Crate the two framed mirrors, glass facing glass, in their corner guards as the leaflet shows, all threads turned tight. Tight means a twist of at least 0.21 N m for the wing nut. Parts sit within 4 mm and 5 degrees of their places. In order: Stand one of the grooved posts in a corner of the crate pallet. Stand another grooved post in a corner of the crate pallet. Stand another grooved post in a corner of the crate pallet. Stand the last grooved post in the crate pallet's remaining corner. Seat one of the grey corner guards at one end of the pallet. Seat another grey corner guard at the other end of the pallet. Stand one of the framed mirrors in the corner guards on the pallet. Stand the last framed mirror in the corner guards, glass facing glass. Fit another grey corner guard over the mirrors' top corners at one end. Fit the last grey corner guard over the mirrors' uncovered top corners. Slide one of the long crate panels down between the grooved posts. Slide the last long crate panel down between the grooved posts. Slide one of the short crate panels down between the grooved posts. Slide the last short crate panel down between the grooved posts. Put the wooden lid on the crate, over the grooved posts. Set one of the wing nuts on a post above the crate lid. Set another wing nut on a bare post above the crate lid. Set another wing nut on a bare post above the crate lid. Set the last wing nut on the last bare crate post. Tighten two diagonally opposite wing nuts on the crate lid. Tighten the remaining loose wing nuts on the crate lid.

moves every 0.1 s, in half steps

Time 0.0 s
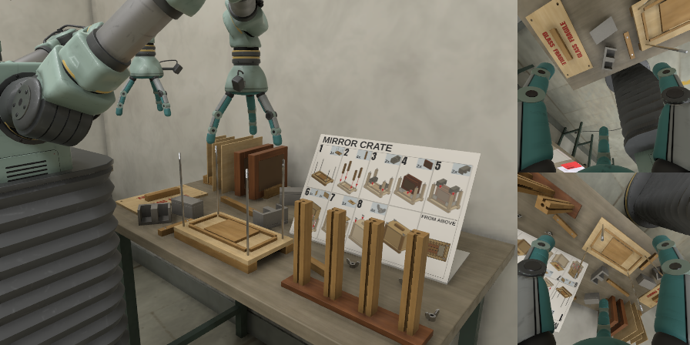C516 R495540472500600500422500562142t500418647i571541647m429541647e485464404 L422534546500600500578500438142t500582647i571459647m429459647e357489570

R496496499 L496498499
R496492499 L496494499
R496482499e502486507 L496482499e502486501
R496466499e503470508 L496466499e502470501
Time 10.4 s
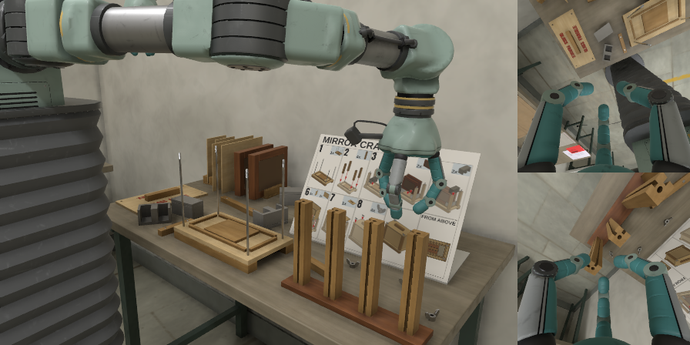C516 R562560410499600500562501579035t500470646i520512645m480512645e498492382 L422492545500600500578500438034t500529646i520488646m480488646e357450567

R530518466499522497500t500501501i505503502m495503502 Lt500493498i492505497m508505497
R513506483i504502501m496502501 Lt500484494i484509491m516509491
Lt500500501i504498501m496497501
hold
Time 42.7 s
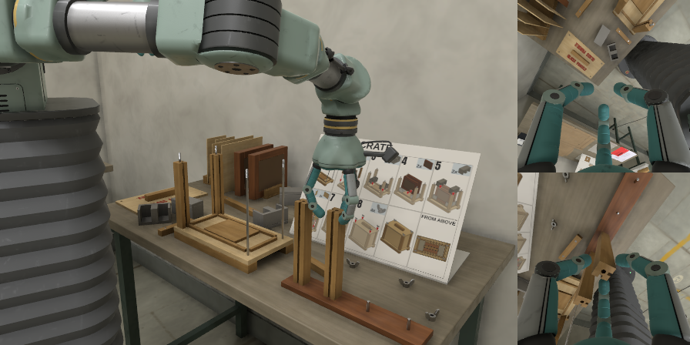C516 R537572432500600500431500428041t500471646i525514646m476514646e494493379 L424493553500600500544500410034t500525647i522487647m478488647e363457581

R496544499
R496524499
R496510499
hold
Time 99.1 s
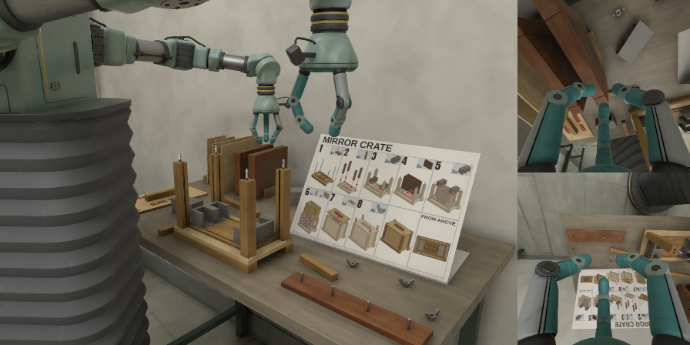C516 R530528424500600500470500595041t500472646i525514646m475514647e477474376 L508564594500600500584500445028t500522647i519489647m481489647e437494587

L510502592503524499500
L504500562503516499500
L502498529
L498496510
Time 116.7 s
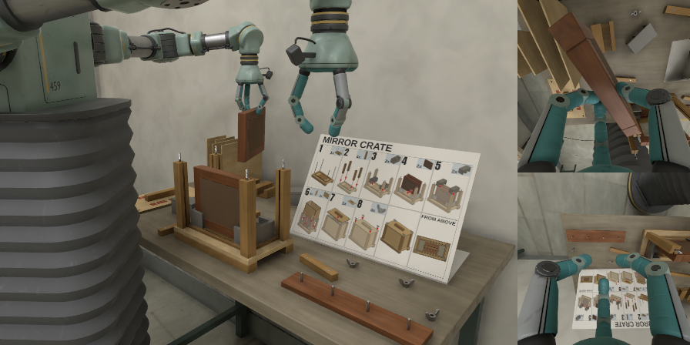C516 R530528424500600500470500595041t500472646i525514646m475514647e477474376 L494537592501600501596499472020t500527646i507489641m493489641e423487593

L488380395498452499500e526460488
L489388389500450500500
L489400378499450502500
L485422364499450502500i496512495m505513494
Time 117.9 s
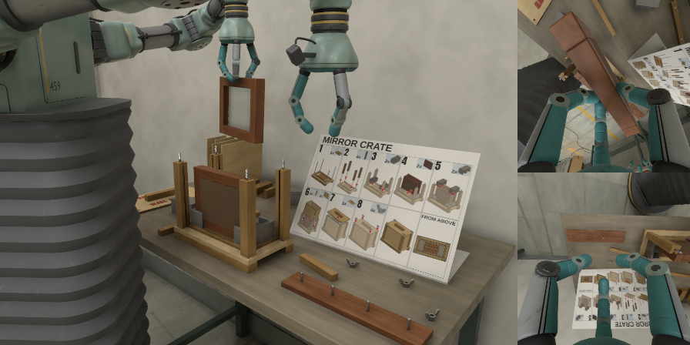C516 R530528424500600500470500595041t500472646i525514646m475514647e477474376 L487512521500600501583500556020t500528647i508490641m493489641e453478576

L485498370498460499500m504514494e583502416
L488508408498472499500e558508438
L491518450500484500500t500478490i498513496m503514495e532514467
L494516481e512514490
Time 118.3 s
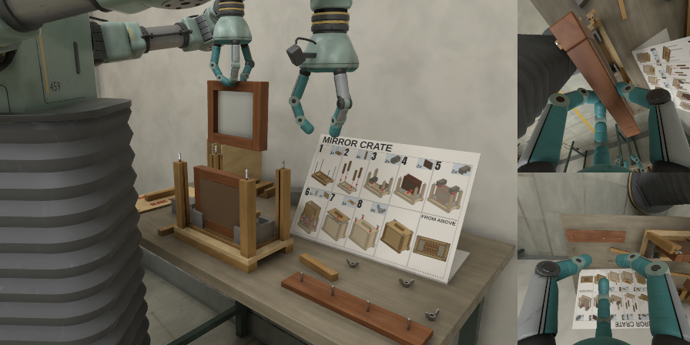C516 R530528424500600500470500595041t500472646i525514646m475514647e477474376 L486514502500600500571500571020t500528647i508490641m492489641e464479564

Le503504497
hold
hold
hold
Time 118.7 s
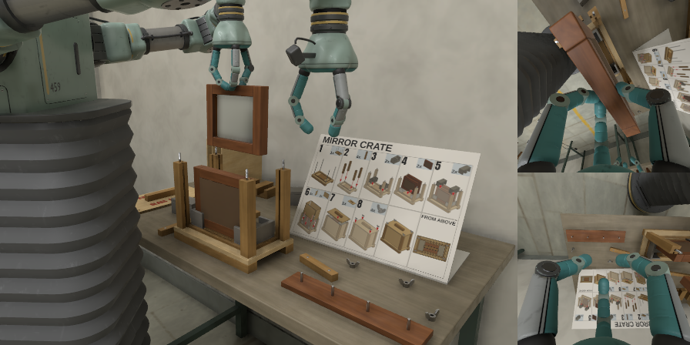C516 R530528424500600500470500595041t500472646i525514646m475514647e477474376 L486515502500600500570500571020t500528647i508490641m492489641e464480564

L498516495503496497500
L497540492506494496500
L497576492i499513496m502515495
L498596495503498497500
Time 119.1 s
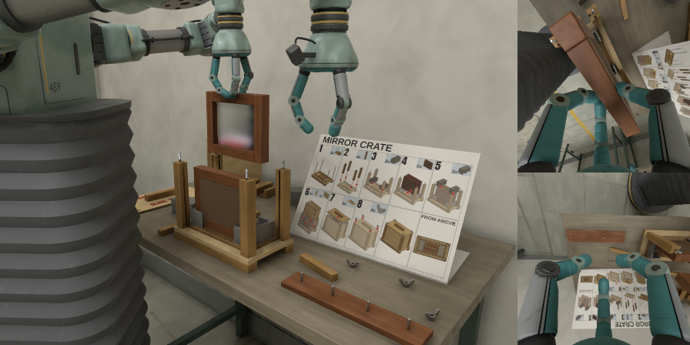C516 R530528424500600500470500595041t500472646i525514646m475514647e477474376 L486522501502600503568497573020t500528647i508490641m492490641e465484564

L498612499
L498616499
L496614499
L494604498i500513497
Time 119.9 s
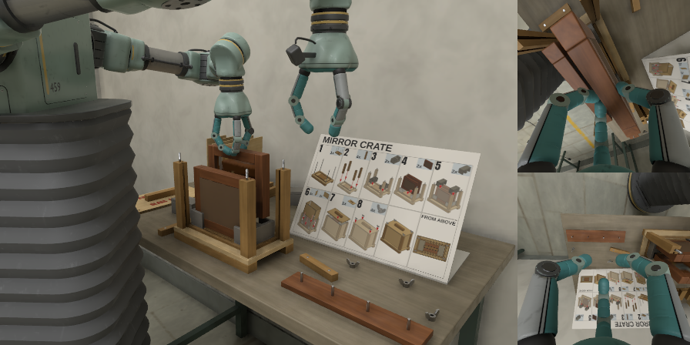C516 R530528424500600500470500595041t500472646i525514646m475514647e477474376 L486556502502600503568496573020t500528647i508490642m492490642e462506566

hold
hold
hold
L494498498
L494502498t500477489i501514497m500516495
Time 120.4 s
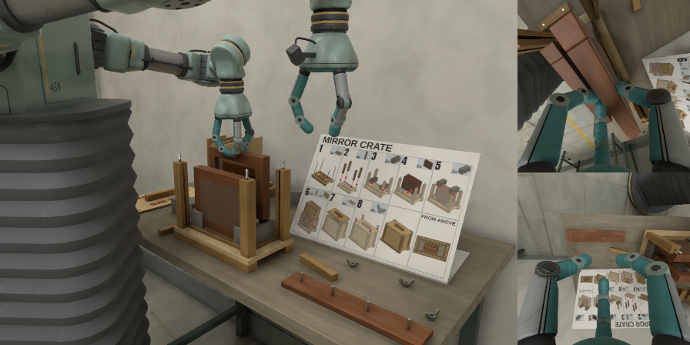C516 R530528424500600500470500595041t500472646i525514646m475514647e477474376 L486556501502600503568496573020t500528647i508490642m492490642e462506565

L494506498
L494508498
L496508499
L497508497
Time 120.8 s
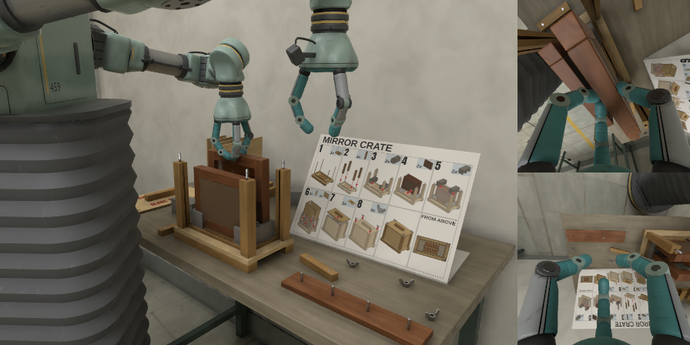C516 R530528424500600500470500595041t500472646i525514646m475514647e477474376 L485558501502600503568496573020t500528647i509490642m492490641e462507566

L499508497i501513497m499515496
L500512496
L501514496
L499508497
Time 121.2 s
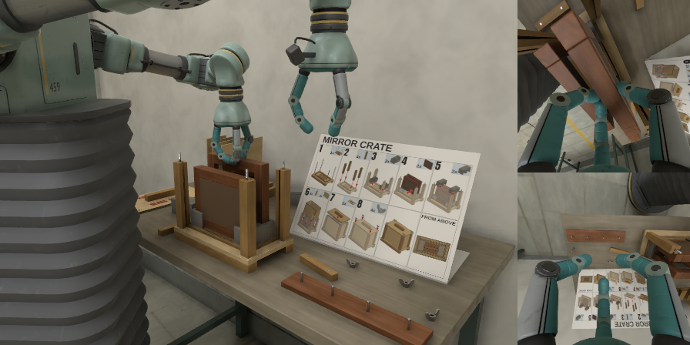C516 R530528424500600500470500595041t500472646i525514646m475514647e477474376 L486561501502600503568496573020t500529647i509491642m492490641e461509565

L496506499
L494506498
L494508498i502513498m498515497
L496508499
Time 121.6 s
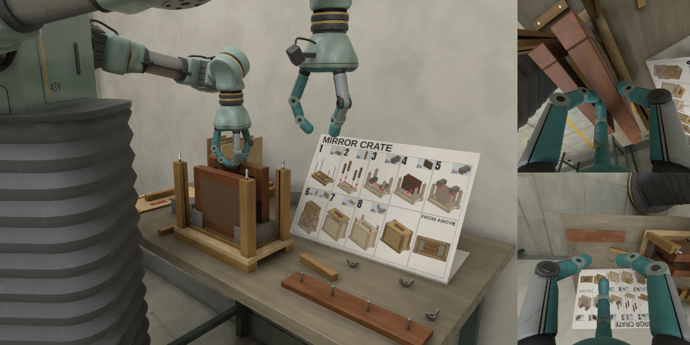C516 R530528424500600500470500595041t500472646i525514646m475514647e477474376 L485563501502600503568496573020t500529647i509491642m492490642e461510565

L499508497
L499506497
L499508497
L496508499
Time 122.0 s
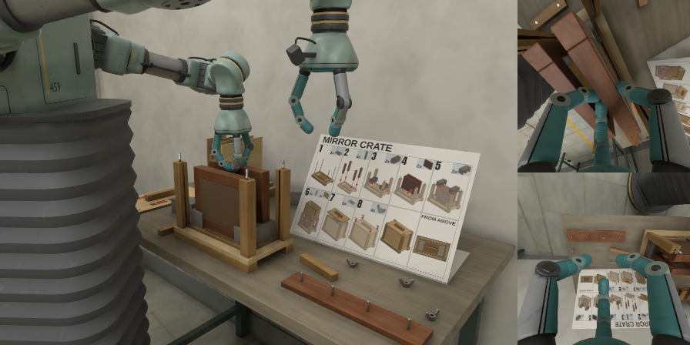C516 R530528424500600500470500595041t500472646i525514646m475514647e477474376 L486566501502600503568496573020t500529647i509491642m492490642e461512565

L496508499
L496506499
L498504499
hold
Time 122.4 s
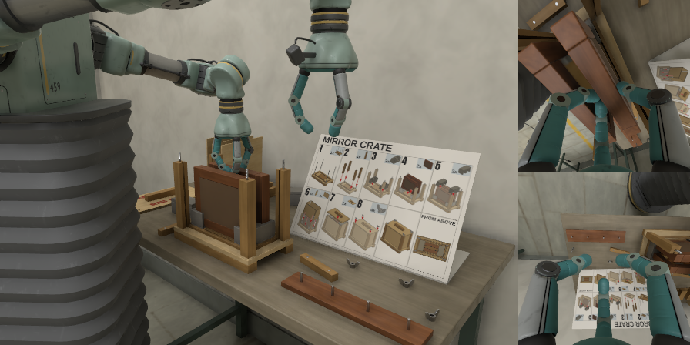C516 R530528424500600500470500595041t500472646i525514646m475514647e477474376 L486568501502600503568496573020t500529647i509491642m492491642e460513565

hold
L498494499
hold
hold
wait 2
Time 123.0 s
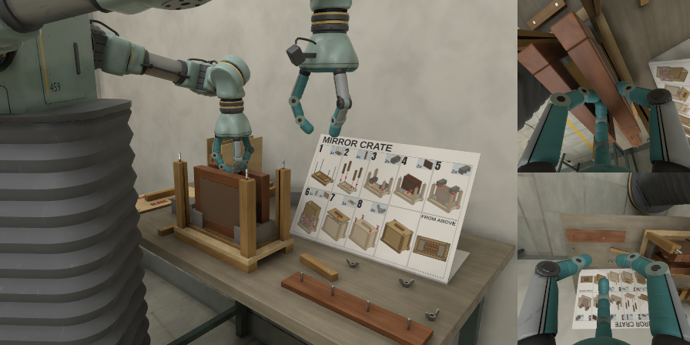C516 R530528424500600500470500595041t500472646i525514646m475514647e477474376 L486568501502600503568496573020t500529647i509491642m492491642e460513565

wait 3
L496496499t500478490i500509498m500510497
Lt500490496i500504499m500504499
Lt500501500i501500500m499500500
Lt500502500i502500500m498500500
Lt500503500i503499500m497499500
Lt500503500i504498501m496498501
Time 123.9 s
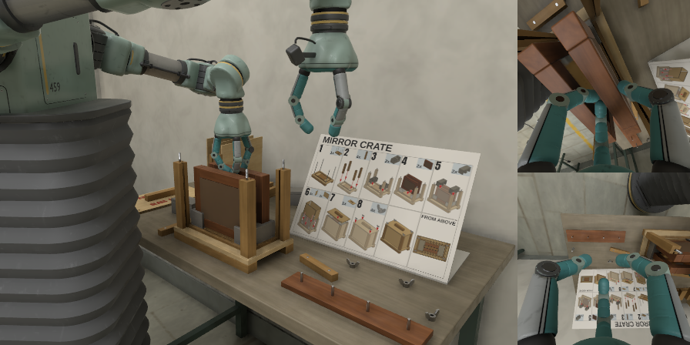C516 R530528424500600500470500595041t500472646i525514646m475514647e477474376 L485568501502600503568496573024t500532647i509489642m490489642e460513566

Lt500505500i513495503m487495503
Lt500503500i514495504m486495504
Lt500499499i513496503m487497503
Lt500496500i508498502m492498502
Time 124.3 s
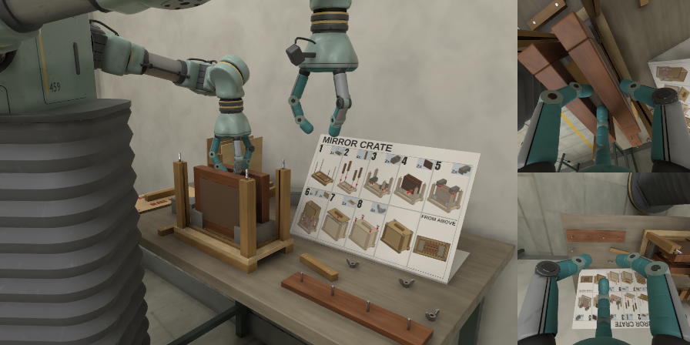C516 R530528424500600500470500595041t500472646i525514646m475514647e477474376 L486568502502600503568496573043t500535647i522485645m477485645e460513565

Lt500497500i506498502
L497484497i506498501m497499501
L497464497i505498501
L506442513501498498500
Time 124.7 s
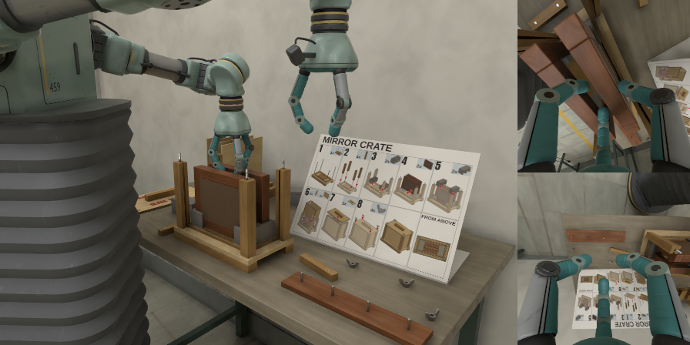C516 R530528424500600500470500595041t500472646i525514646m475514647e477474376 L486565501502600503568496573049t500532647i529484647m473484647e461512565

L517426534501496498500i499500500
L535436571503494497500
L551458603504494495500
L563482627504494495500
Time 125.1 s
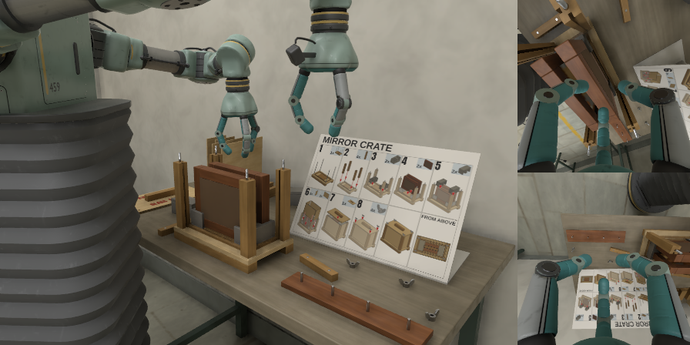C516 R530528424500600500470500595041t500472646i525514646m475514647e477474376 L491555512504600505566494575049t500532647i528484647m473484647e457503572

L568494637502494494500
L568502637502494494500
L569510635504494495500
L566526630505494493500
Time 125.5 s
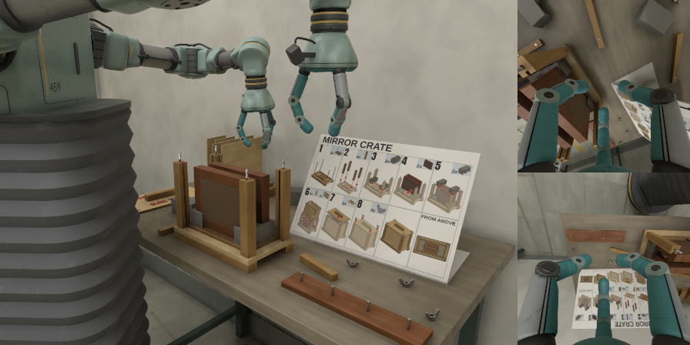C516 R530528424500600500470500595041t500472646i525514646m475514647e477474376 L504556536506600506563492577048t500532647i528484647m473484647e448500580

L563548622505494493500
L556572613505494493500
L551594603505494493500
L547606595505494493500
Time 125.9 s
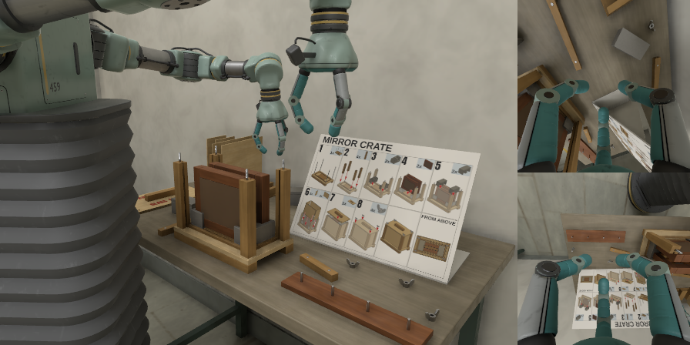C516 R530528424500600500470500595041t500472646i525514646m475514647e477474376 L515567557509599508560488579048t500532647i528484647m473484647e445504582

L546612588505494493500
L542608582505494493500
L538600574505494493500
L530580556
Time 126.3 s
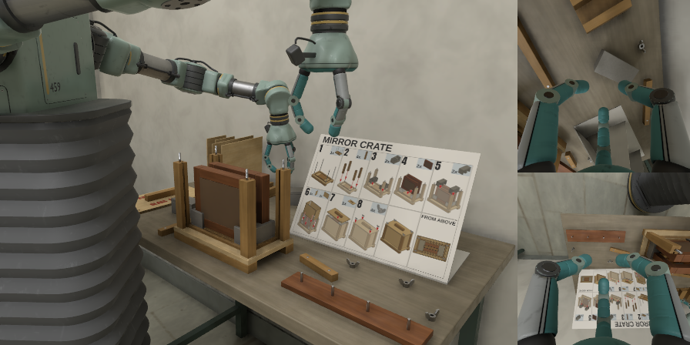C516 R530528424500600500470500595041t500472646i525514646m475514647e477474376 L523586574512599510556485581048t500532647i528484647m473484647e447513578

L522556538502498494500
L512530519501498496500
L503512508
L498502499
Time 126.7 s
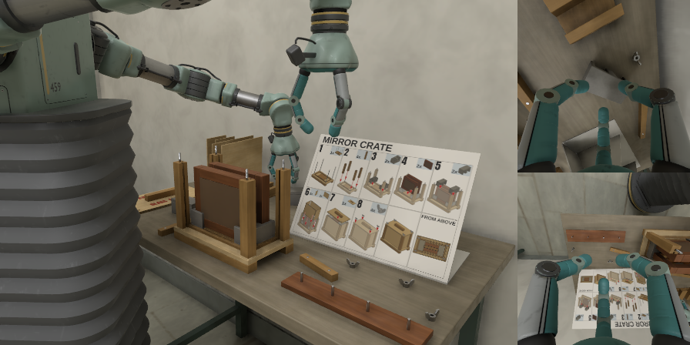C516 R530528424500600500470500595041t500472646i525514646m475514647e477474376 L526594579513598511555483582048t500532647i528484647m473484647e449517574

hold
hold
L497512497t500501500i501500500m498499500
L500530496500498500500t500510500i508495500m491495500
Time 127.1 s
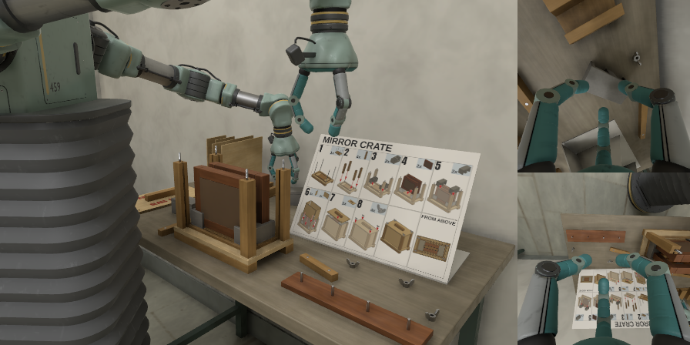C516 R530528424500600500470500595041t500472646i525514646m475514647e477474376 L526595579513598512555483582049t500532647i528484647m472484647e449518574

L500548496t500511500i509495500m490495500
L499552497
L497546497
L497534497m499499500
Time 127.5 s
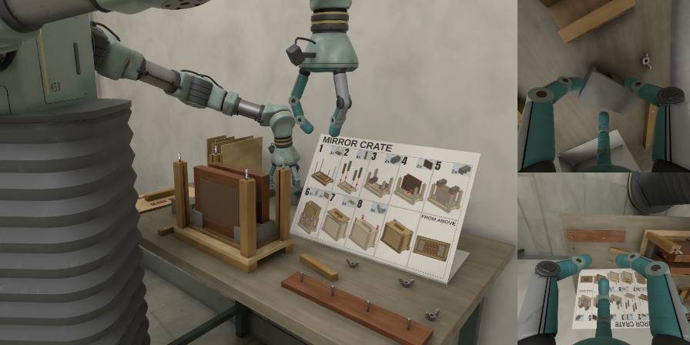C516 R530528424500600500470500595041t500472646i525514646m475514647e477474376 L527604579513599511554483582069t500543647i536479647m463479647e451523570

L497518497
L496504499
hold
hold
hold
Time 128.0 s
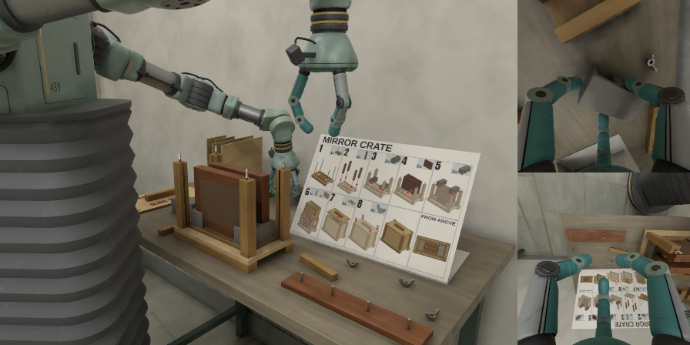C516 R530528424500600500470500595041t500472646i525514646m475514647e477474376 L527607579513598511554483582070t500543647i537479647m463479647e452524569

Lt500495500i496502500m504502500
Li495503500m504503500
Lt500495500m504503500
Lt500494500i495503500m505503500
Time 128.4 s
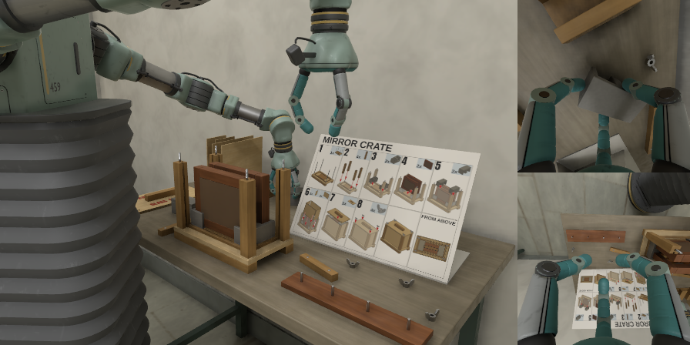C516 R530528424500600500470500595041t500472646i525514646m475514647e477474376 L527607579513598511554483582061t500538647i533481647m467481647e452524569

Lt500497499i496502499m504502499
Lt500491498i489506497m511506497
Lt500486496i482511494m518510494
Lt500484495i480512492m520511492
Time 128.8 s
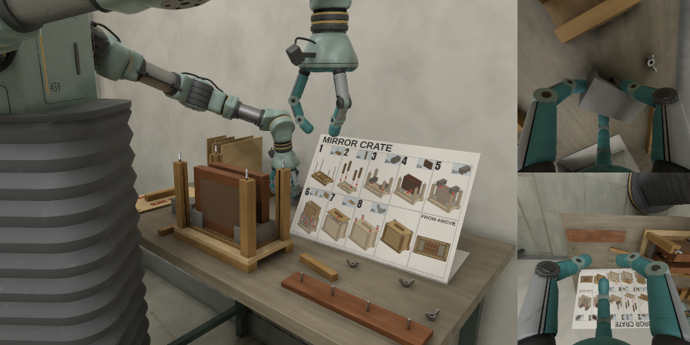C516 R530528424500600500470500595041t500472646i525514646m475514647e477474376 L526607579513598511554483582054t500535646i530483646m470482646e452524569

L497492497m519511493
L496472494500498500500i482510493
L494446487500496500500
L487416467500490500500
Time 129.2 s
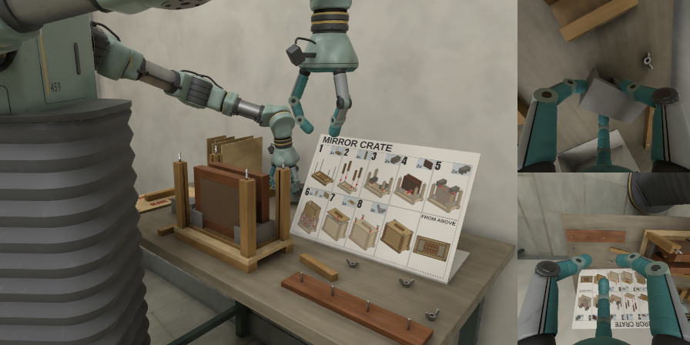C516 R530528424500600500470500595041t500472646i525514646m475514647e477474376 L526602578513598512553483583053t500535646i529483646m470483646e451522571

L481394444500484500500
L475380426500478500500
L472372417497474501500
L471368414497472501500
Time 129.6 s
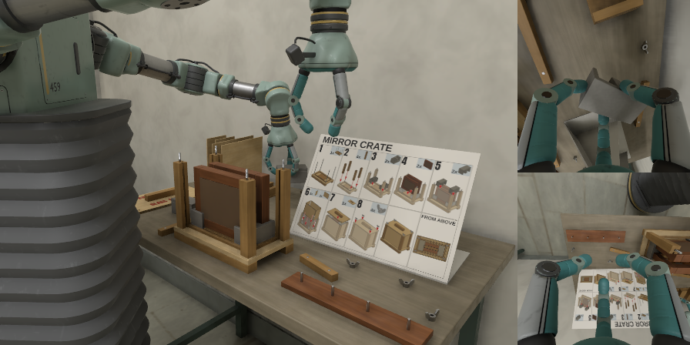C516 R530528424500600500470500595041t500472646i525514646m475514647e477474376 L522581566512598513541483590053t500535646i529483646m470483646e448513577

L471368414499472502500
L471368414499472502500
L469370411499472502500
L469374407499472502500
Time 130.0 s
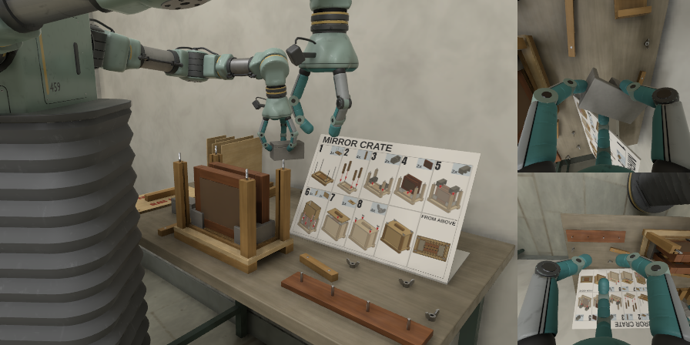C516 R530528424500600500470500595041t500472646i525514646m475514647e477474376 L517559551509599514525484595053t500535646i529483646m470483646e450503578

L466382397499472502500
L464402381499472502500
L458424369499472502500e558460449
L454454356499472502500e564466439
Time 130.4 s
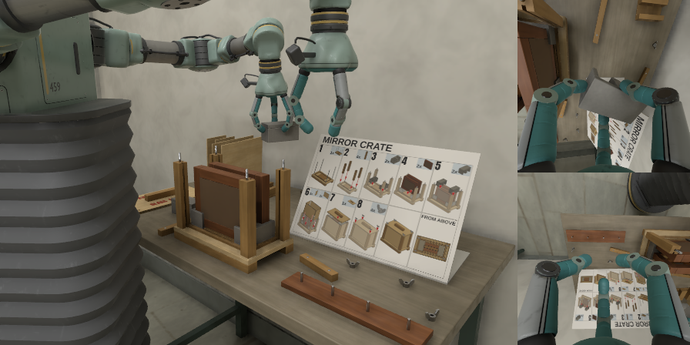C516 R530528424500600500470500595041t500472646i525514646m475514647e477474376 L511543530506599515509484598053t500535646i529483646m470483646e457495573

L452476351499472502500e568472427
L450492349499472502500e572480418
L452494351500472500500e570490407
L452496351500472500500e569490398
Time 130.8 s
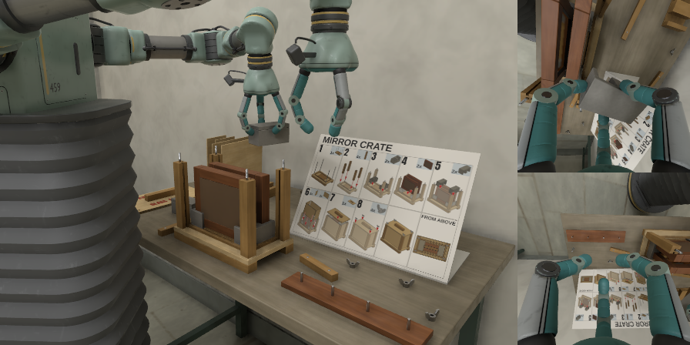C516 R530528424500600500470500595041t500472646i525514646m475514647e477474376 L503541504504599517492484598053t500535646i529483646m470483646e469490559

L451502353500472500500e566500388
L456518368500474500500
L462534391500476500500i482510493m517512493
L476548433500482500500
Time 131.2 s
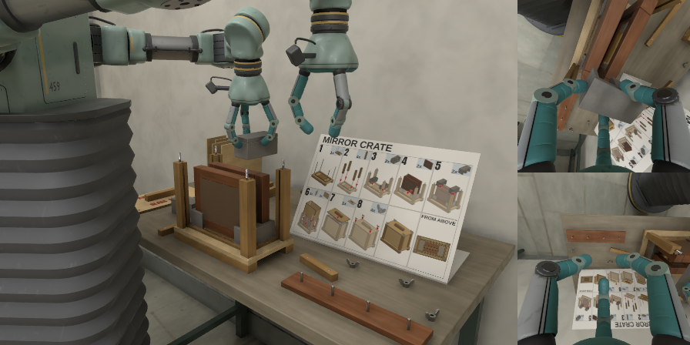C516 R530528424500600500470500595041t500472646i525514646m475514647e477474376 L495545482501598518477483596053t500535646i529483646m470483646e478492541

L488548470500490500500
L496534494
hold
hold
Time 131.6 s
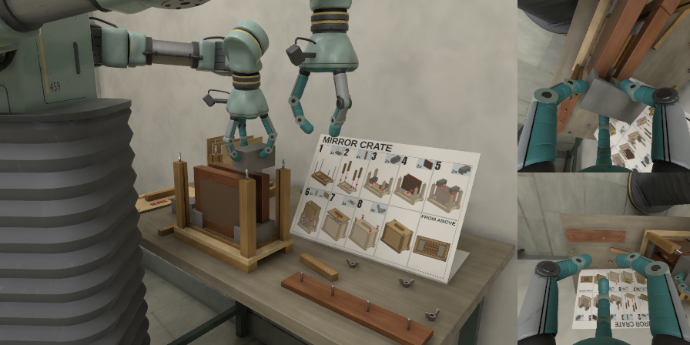C516 R530528424500600500470500595041t500472646i525514646m475514647e477474376 L495551480500598518474483595053t500535646i529483646m469483646e480498538

hold
hold
L496498499
hold
L497500501500498500500
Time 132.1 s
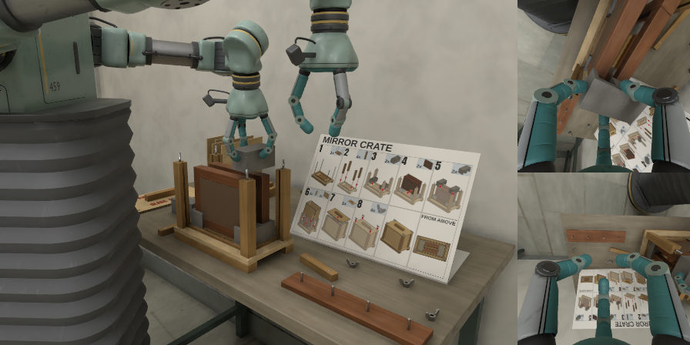C516 R530528424500600500470500595041t500472646i525514646m475514647e477474376 L495551480500598518474483595053t500535646i529483646m469483646e480498538

L496502505500496500500
L496504505
L495508502
L496510500500498500500
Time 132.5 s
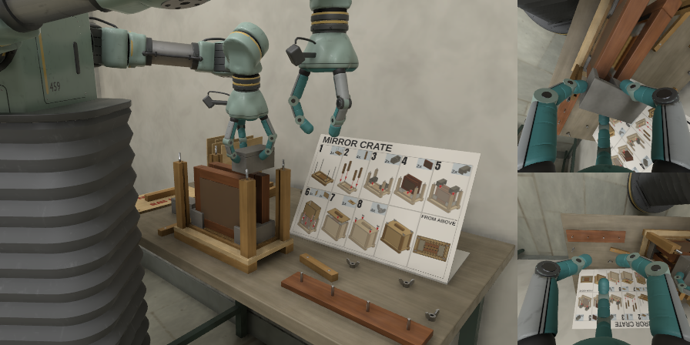C516 R530528424500600500470500595041t500472646i525514646m475514647e477474376 L495552480500598518472483595053t500535646i529483646m469483646e479499538

L496512499
L499510497
L501508496i483511493m518511493
L501506496
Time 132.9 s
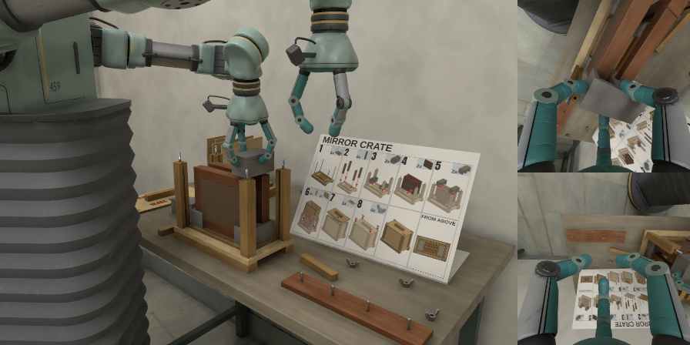C516 R530528424500600500470500595041t500472646i525514646m475514647e477474376 L495554480499598518472483594053t500535646i529483646m470483646e479500538

L501504498
L498506499
L498508499
L498510499
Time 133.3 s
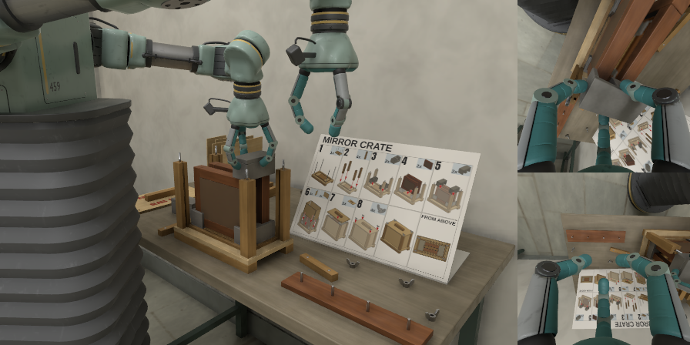C516 R530528424500600500470500595041t500472646i525514646m475514647e477474376 L495556480500598518472483594053t500535646i529483646m470483646e479501538

L498510499
L497512501
L496512500
L496512500
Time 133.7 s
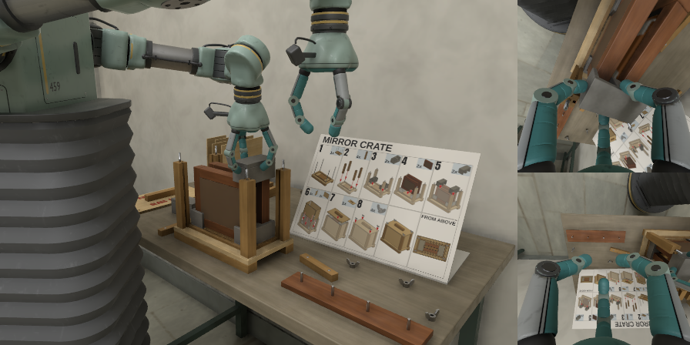C516 R530528424500600500470500595041t500472646i525514646m475514647e477474376 L495558480499598518472483594053t500535646i529483646m470483646e479503538

L498510499
L498512499
L498512499
L496512500
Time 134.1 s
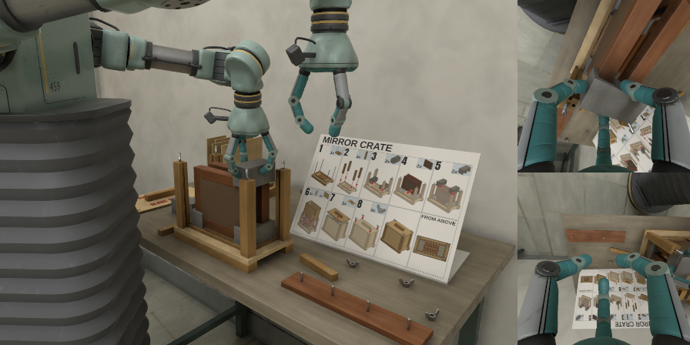C516 R530528424500600500470500595041t500472646i525514646m475514647e477474376 L495561480499598518472483594053t500535646i529483646m470483646e479505538

L497510501
L497510501
L498512499
L496512499
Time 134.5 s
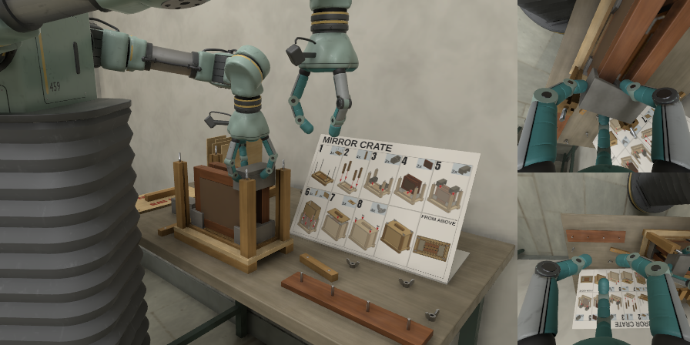C516 R530528424500600500470500595041t500472646i525514646m475514647e477474376 L495563480500598518472483594053t500535646i529483646m470483646e478506538

L496512499
L498510499
L497512501
L497512501
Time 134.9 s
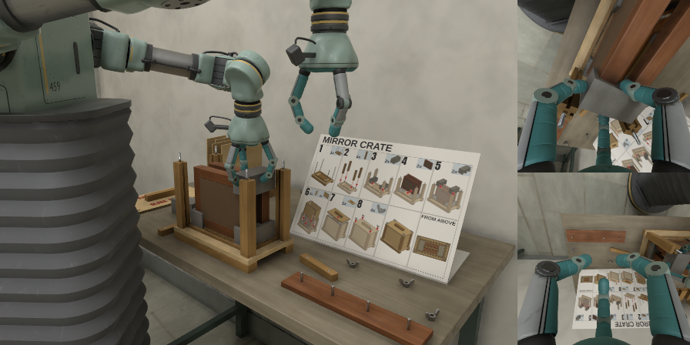C516 R530528424500600500470500595041t500472646i525514646m475514647e477474376 L495566480499598518472483594053t500535646i529483646m470483646e478508537

hold
L498498499
hold
hold
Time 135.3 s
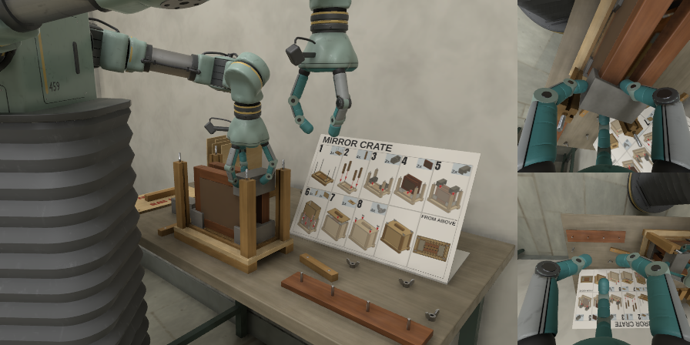C516 R530528424500600500470500595041t500472646i525514646m475514647e477474376 L495566480500598518472483594053t500535646i529483646m470483646e478509537

L497498501
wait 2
Lt500486496i484510494m517509494
Lt500493499i492505498m509505498
Lt500501500i500500501m500500501
Lt500502500i501499500m499499500
L498496499t500502500i502499500m498499500
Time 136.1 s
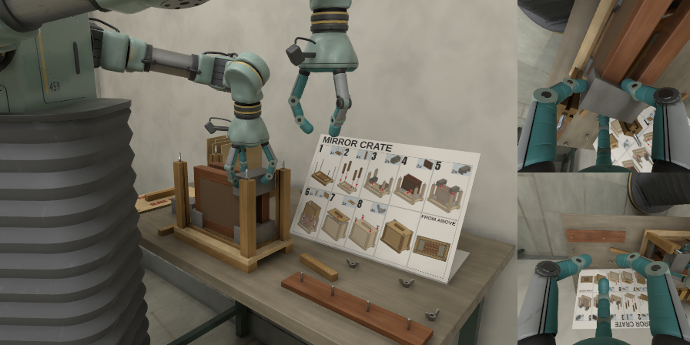C516 R530528424500600500470500595041t500472646i525514646m475514647e477474376 L495566480500598518472483594057t500538646i531482646m468482647e478508538

L498482499t500503499i503498499m497499499
L498460499498500499500
L497434501492500499500t500502500
L495416502485500499500i502499500m499499500
